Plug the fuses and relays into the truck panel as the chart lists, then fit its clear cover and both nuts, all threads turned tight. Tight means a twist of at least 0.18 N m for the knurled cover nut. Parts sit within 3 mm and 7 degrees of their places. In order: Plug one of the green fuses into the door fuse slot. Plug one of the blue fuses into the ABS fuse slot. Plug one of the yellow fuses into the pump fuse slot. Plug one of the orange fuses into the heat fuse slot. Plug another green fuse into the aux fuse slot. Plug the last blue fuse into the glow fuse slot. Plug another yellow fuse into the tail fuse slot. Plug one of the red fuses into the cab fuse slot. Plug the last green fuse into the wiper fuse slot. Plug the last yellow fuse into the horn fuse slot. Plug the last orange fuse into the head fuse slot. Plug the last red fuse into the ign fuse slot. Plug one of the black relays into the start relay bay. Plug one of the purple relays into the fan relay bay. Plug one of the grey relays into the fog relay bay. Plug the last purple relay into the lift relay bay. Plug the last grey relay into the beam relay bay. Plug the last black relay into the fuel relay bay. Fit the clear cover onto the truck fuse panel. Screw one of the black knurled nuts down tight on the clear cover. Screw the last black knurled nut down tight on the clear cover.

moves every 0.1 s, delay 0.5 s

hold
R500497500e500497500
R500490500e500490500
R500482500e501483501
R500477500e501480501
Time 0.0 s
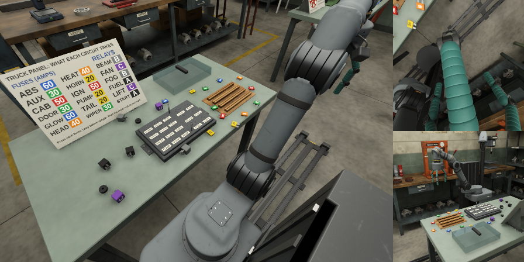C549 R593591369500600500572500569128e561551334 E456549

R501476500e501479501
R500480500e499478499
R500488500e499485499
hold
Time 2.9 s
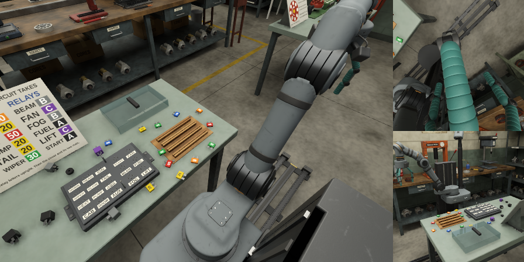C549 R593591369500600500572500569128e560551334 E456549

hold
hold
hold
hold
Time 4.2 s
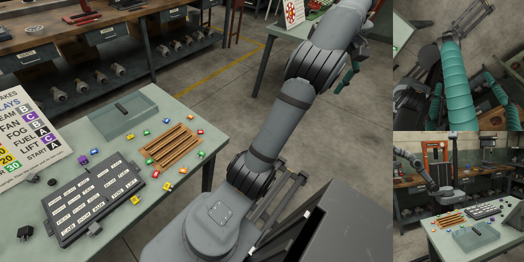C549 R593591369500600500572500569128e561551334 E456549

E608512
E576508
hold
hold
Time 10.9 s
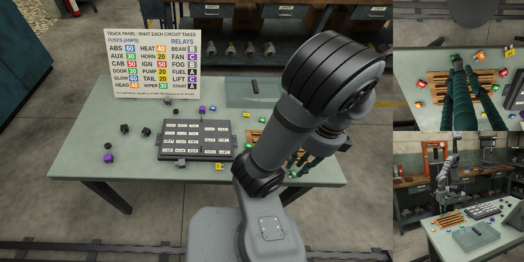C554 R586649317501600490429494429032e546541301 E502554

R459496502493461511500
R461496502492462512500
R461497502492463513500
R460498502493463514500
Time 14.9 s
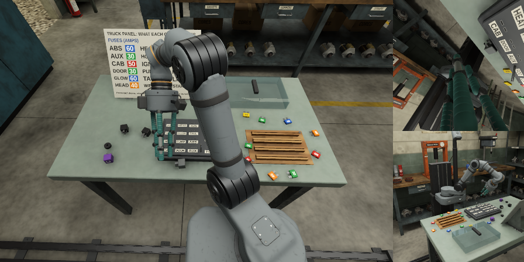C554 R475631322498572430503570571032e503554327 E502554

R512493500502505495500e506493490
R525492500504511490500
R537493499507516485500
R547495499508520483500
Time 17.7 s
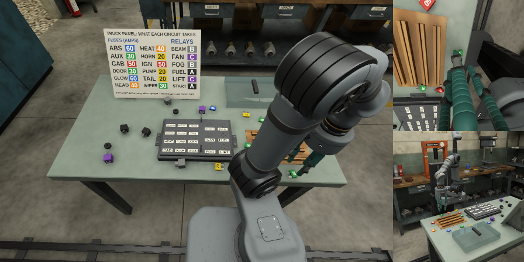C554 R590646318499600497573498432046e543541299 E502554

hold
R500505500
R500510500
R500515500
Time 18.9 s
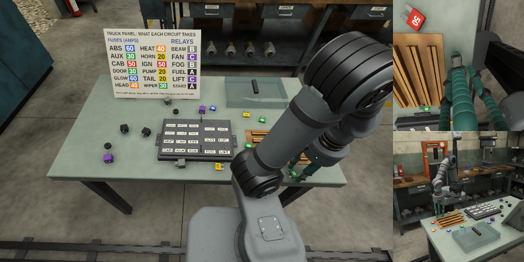C554 R595660318500600500567500426046e556543304 E502554

R499502500500500500490
R500502500500500499488
hold
hold
hold
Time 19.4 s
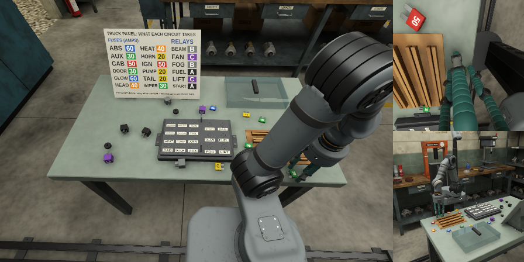C554 R595660318500600500567500426046e557543304 E502554

hold
hold
hold
R500495500
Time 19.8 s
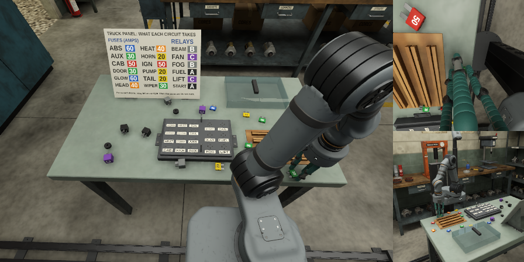C554 R595660318501600500567500426035e556543304 E502554

R496487500500502500500
R483479500497507500500
R469477501494513500500
R458480502492518499500
R451484501491521498500
R448487501490523498500
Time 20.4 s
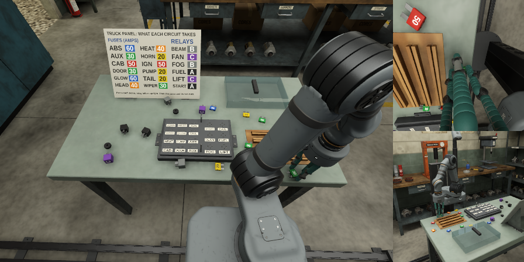C554 R594658318500600500567500426035e555543304 E502554

R447489501489523497500
R448491501489523497500
R447493501490523496500
R447494502490522495500
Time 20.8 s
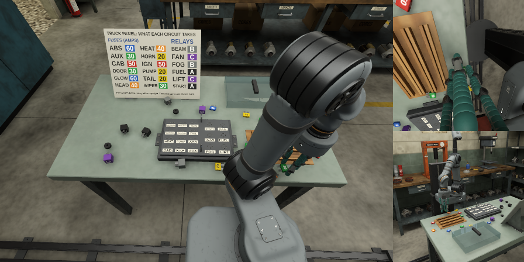C554 R580649318501600492550492414035e541541300 E502554

R447495501490522494500
R447496501490522494500
R447497501491521493500
R446498502491521492500
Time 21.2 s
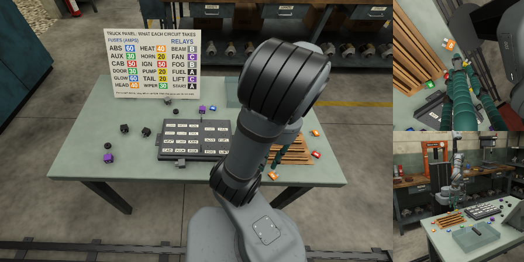C554 R558645319501597476517477404035e529541297 E502554

R445499502490521492500
R446499501490521491500
R447500501490521490500
R447501501491520489500
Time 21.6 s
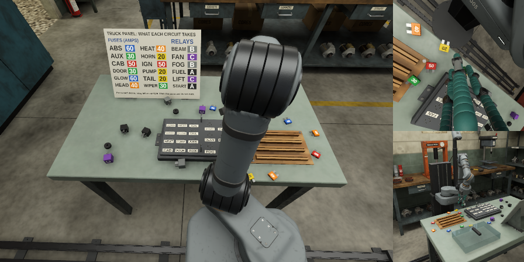C554 R535643320500592462483462409035e522542299 E502554

R447502501491519488500
R447503501490519488500
R448505501490518488500
R453507501492516489500
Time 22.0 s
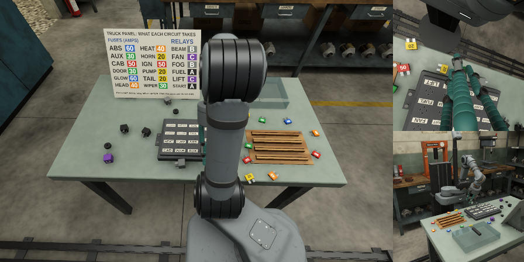C554 R512642320500586448451455425035e514545308 E502554

R461509501494513490500
R475510501496509494500
R488511501498505498500
R496507501
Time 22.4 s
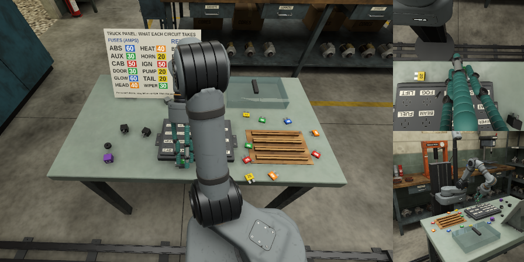C554 R490642321500577436424458450035e503552319 E502554

hold
hold
R501503504500501501500
R501505508500501501500
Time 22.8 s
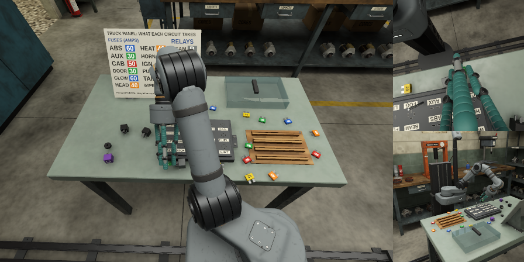C554 R476646321499571430413466466035e494561326 E502554

R501505512500501501500
R500503514500501501500
R500499515
R501496515
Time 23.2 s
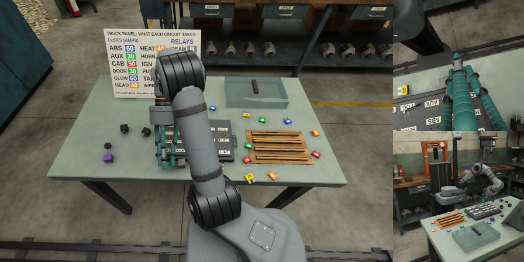C554 R475648321498571430412465467035e493562327 E502554

R501496514
R501499511
hold
R501499503502500500490
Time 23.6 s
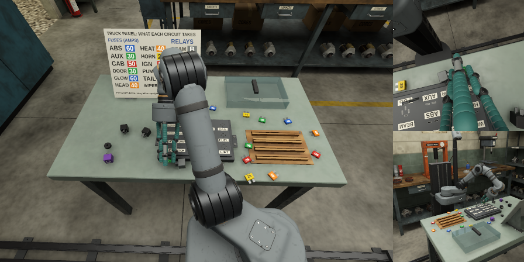C554 R476649326496570429412464469035e494565331 E502554

R500496502
R501491501
R504484503
R508479506
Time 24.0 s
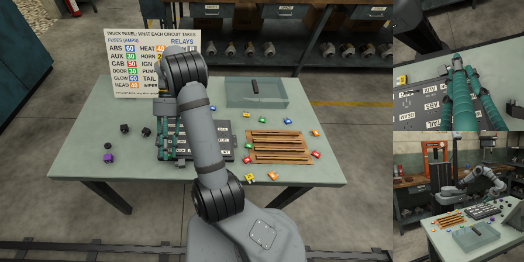C554 R476648331496570429412463469035e495566335 E502554

R516482514500500500500
R521490521500500500500
R521499522500500500500
R517506517501500500500
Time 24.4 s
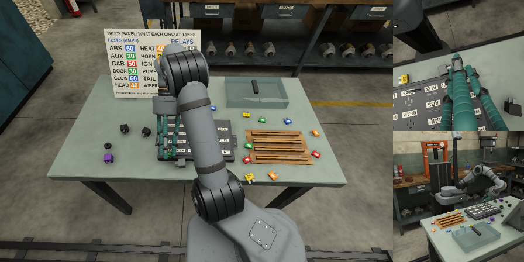C554 R476645331496572430412464468034e496565334 E502554

R509509509
R503509503
R500505501
R500502500
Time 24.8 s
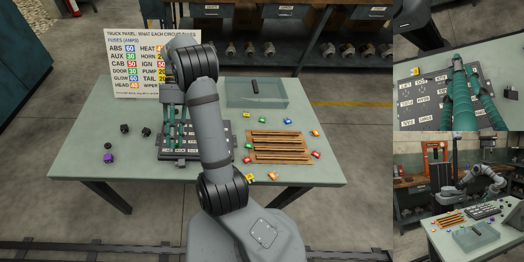C554 R483639338496572431412464468034e501563335 E502554

R500500500
hold
hold
hold
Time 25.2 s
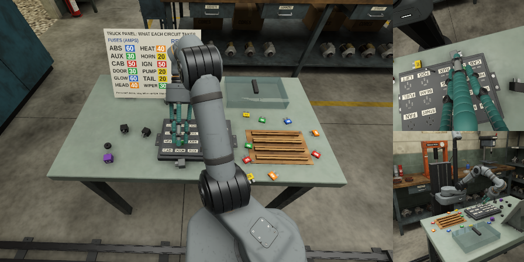C554 R487642341496573432412464467034e503565339 E502554

R500501500499499498500
R500503500498499497500
R499506500
R500508500
hold
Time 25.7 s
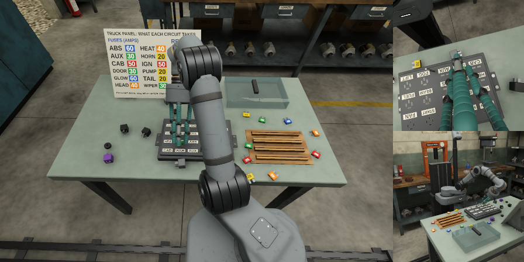C554 R487642341496573432412465467034e503565339 E502554

hold
R500502500500499500500
hold
hold
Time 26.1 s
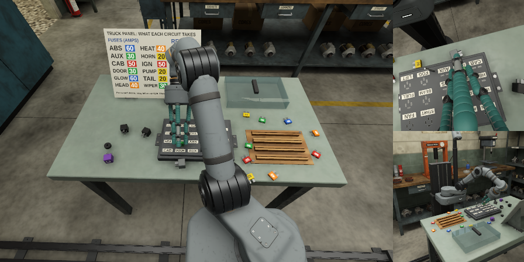C554 R487644341499572430412466467034e502567341 E502554

R500505500
R500508500
R500510500
R500512499
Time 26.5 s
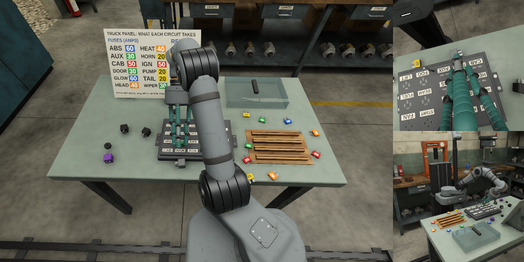C554 R486645341499572430412466467034e502568341 E502554

Re496505498
hold
R500503500
R500499500
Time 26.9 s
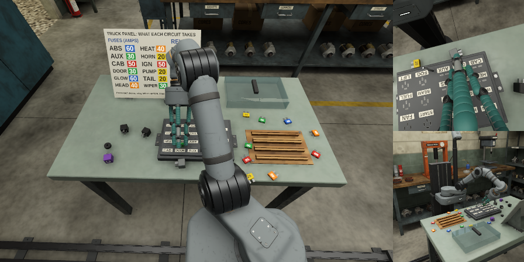C554 R486646342498572430412466468034e502568342 E502554

hold
R500498499
hold
hold
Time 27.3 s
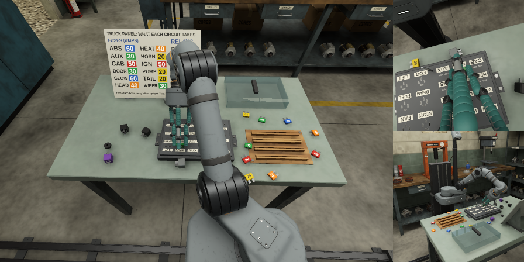C554 R486647342498572430412466467034e501569342 E502554

R500498500500500500510
R500498500500500500505
hold
hold
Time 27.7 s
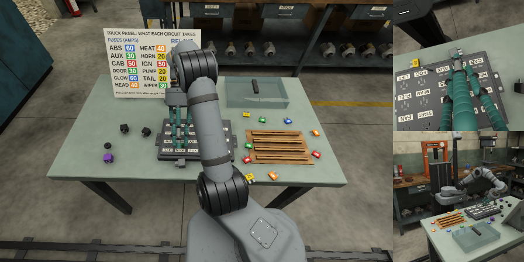C554 R487647341498572431412466467034e501569341 E502554

hold
hold
R500493500
R501485502
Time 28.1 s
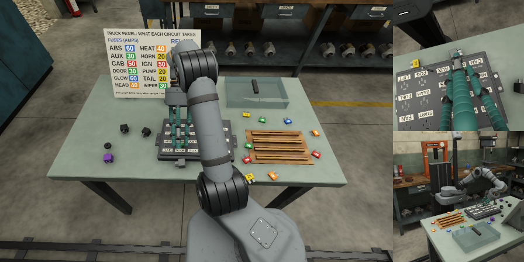C554 R486646341498572431412466467039e501568341 E502554

R507478510504501499500
R512475520508502498507
R519478530512504497500
R523485537514505496500
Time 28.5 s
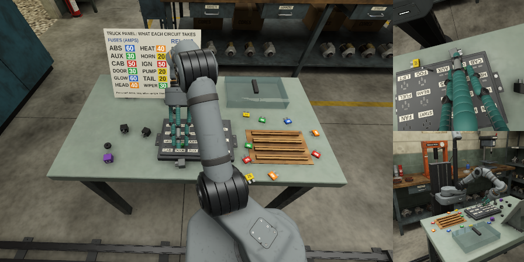C554 R487646341498572431412466467039e501568341 E502554

R525491541516506496500
R525496542517506496500
R526500542517506496500
R526503542517506497500
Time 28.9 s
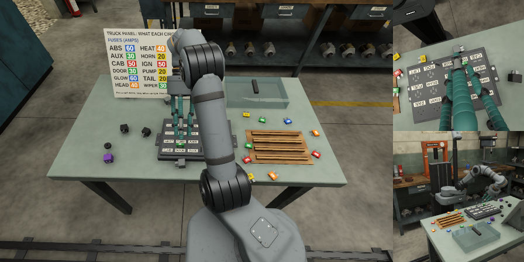C554 R490636347498578437411471466043e504564339 E502554

R526507543517507497500
R525511542518507498500
R524517541518506498500
R523523538517506499500
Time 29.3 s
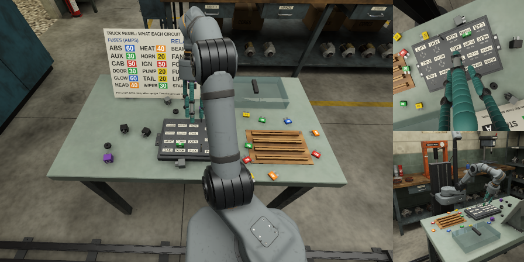C554 R501633365499591458406484469046e511561338 E502554

R518529531513505499500
R513532522510504499500
R506527513507502500500
R502519505
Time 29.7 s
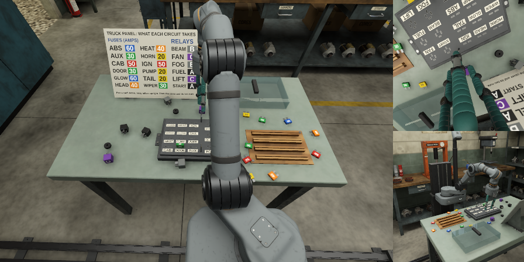C554 R512636383499598481403495476046e515561338 E502554

R501510501
hold
hold
hold
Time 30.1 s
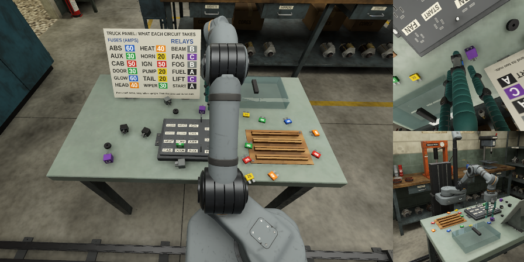C554 R520648394500600498402500482046e517563338 E502554

R501505501
R501510501501499499500
R501514501
R501516500e498508502
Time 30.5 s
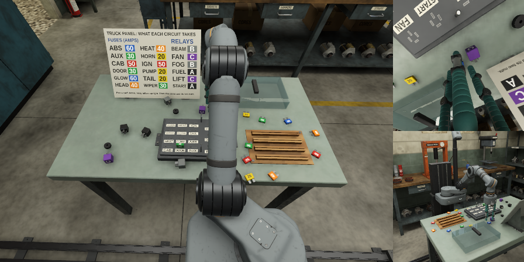C554 R520652395500600500402500482046e517564338 E502554

R501513500e498509502
R500508500
R500503500
R500501500
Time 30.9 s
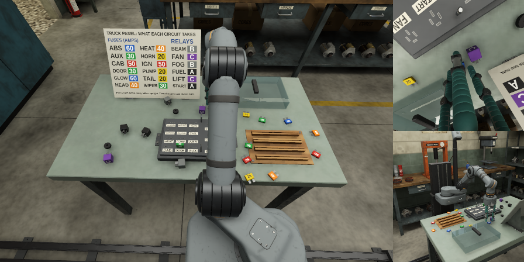C554 R520655395501600500402501482046e517565338 E502554

R500501500500500500486
hold
hold
hold
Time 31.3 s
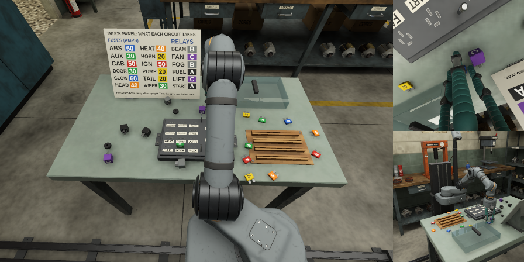C554 R521659396501600501402501481046e516568339 E502554

hold
hold
R500494500
R499484499
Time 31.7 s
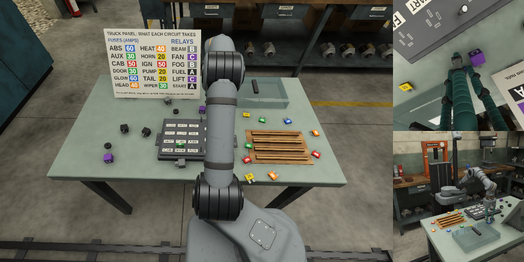C554 R521660395500600500402501481036e516568339 E502554

R495469494498499500500
R491459487495498500500
R485457477492497500500
R479461467489496501500
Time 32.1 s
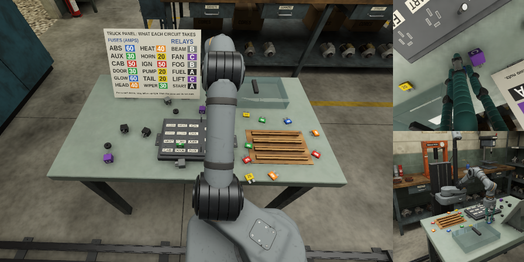C554 R521659395501600500402501481035e516568339 E502554

R474468461487495501500
R472475458486495501500
R471481456485495502500
R471486454484495502500
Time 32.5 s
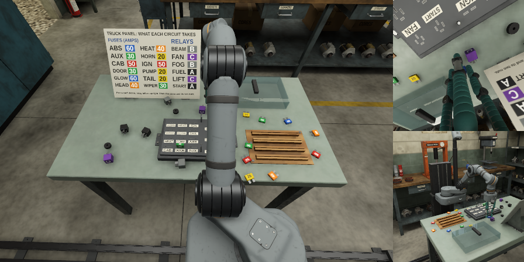C554 R518645392501600496402500480035e516563337 E502554

R470490454484495502500
R469494454484495502500
R470499453484495503500
R470502453484495503500
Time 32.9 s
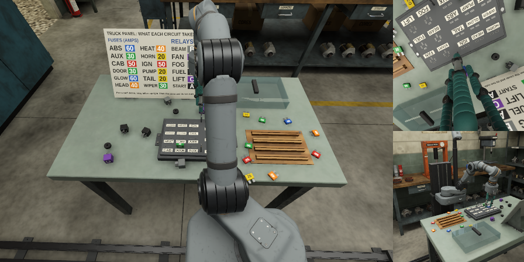C554 R507632375500598479404494473035e513558332 E502554

R470506453485495504500
R470511454485495504500
R471519456486495504500
R473525460487496503500
